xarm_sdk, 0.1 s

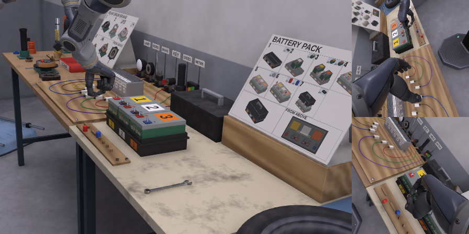R 391 -84 133, -1 0 -100, 89 46 -1, 0, tips 18 36 106, 19 57 107, 6 45 64, -10 42 57, -22 41 52. L 420 270 252, -7 25 -97, -25 93 26, 85, tips 15 3 124, 21 -97 125, 4 -97 125, -12 -98 122, -27 -94 107. Base. Camera -91 -1344 534, 50 80 -32, 86 -51 6
right.set_servo_cartesian([391.5, -84.1, 133.3, -179.6, 0.0, 117.2])
right.set_gripper_position(0)
right.move_thumb(18.1, 36.2, 106.1)
right.move_index(18.6, 56.6, 107.3)
right.move_middle(6.5, 44.7, 64.4)
right.move_ring(-10.0, 42.5, 57.2)
right.move_little(-21.6, 41.2, 51.7)
left.set_servo_cartesian([419.8, 269.7, 251.5, 164.9, 0.0, -165.1])
left.set_gripper_position(750)
left.move_thumb(15.1, 3.0, 124.3)
left.move_index(21.1, -96.5, 125.3)
left.move_middle(3.8, -97.0, 125.3)
left.move_ring(-12.5, -97.6, 121.7)
left.move_little(-27.4, -94.5, 107.2)
base.move(0.0, 0.0, 0.0)

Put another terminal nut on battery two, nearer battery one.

right.set_servo_cartesian([404.5, -88.3, 133.3, -180.1, -0.3, 136.5])
right.move_thumb(17.8, 38.6, 104.6)
right.move_index(19.1, 54.3, 106.1)
right.move_middle(6.5, 44.7, 64.3)
right.move_ring(-10.3, 41.9, 57.3)
right.move_little(-21.1, 40.7, 52.0)
left.set_servo_cartesian([419.9, 270.0, 251.1, 165.0, 0.1, -165.1])
left.set_gripper_position(755)
left.move_thumb(15.2, 3.4, 123.6)
left.move_index(21.2, -96.7, 125.2)
left.move_middle(3.7, -97.0, 125.0)
left.move_ring(-12.4, -97.7, 121.6)
left.move_little(-28.2, -97.4, 105.8)
base.move(0.0, -0.1, 0.0)
